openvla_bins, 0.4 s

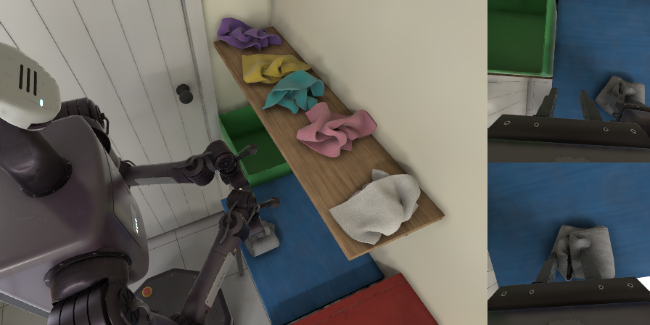R 49 217 1041, 26 51 82, 29 77 -57, 40. L 6 75 1061, 36 47 81, 37 73 -58, 40. Base. Camera 1800, -5 -61 -79

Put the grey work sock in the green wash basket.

129 119 94 127 129 119 93 128 128 128 128 128 128 92 128 128 128
